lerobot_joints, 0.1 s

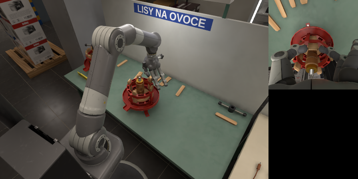R joints -5 35 -5 86 -16 72 95, 658 16 197, -5 2 -100, -45 -89 1, 34, tips 0 -30 158, 30 124 157, 0 27 160, -30 125 157. Torso joints 725. Base. Camera -101 -361 926, 59 41 -70, 51 -86 -7
{"j1.pos": -4.8, "j2.pos": 35.1, "j3.pos": -5.3, "j4.pos": 86.4, "j5.pos": -15.5, "j6.pos": 72.1, "j7.pos": 95.2, "grip.pos": 22, "thumb_x.pos": 0.0, "thumb_y.pos": -29.6, "thumb_z.pos": 157.9, "index_x.pos": 30.3, "index_y.pos": 124.3, "index_z.pos": 157.2, "middle_x.pos": 0.0, "middle_y.pos": 27.3, "middle_z.pos": 159.9, "ring_x.pos": -30.3, "ring_y.pos": 125.0, "ring_z.pos": 156.5, "t1.pos": 724.9, "forward.pos": 0.0, "left.pos": 0.0, "turn_left.pos": 0.0}

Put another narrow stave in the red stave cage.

{"j1.pos": -2.6, "j2.pos": 39.0, "j3.pos": -5.3, "j4.pos": 76.5, "j5.pos": -18.2, "j6.pos": 79.0, "j7.pos": 88.3, "grip.pos": 19, "thumb_x.pos": 0.0, "thumb_y.pos": -29.6, "thumb_z.pos": 156.9, "index_x.pos": 30.3, "index_y.pos": 125.3, "index_z.pos": 157.2, "middle_x.pos": 0.0, "middle_y.pos": 25.3, "middle_z.pos": 159.9, "ring_x.pos": -30.3, "ring_y.pos": 124.0, "ring_z.pos": 156.6, "t1.pos": 724.8, "forward.pos": 0.0, "left.pos": 0.0, "turn_left.pos": 0.0}
